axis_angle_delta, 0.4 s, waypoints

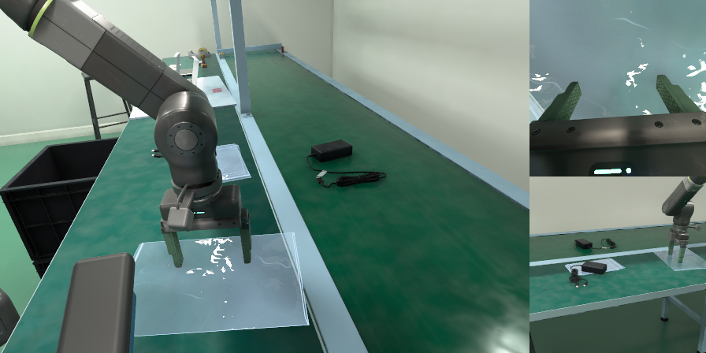R 387 -357 764, 6 4 -100, -58 81 0, 101. Camera 84 -703 1133, 71 54 -46, 57 -82 -7

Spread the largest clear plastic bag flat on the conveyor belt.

position: 2.9 -2.4 -0.4; rotation: 0.00 -0.09 -1.00 17.7; gripper: 10.0
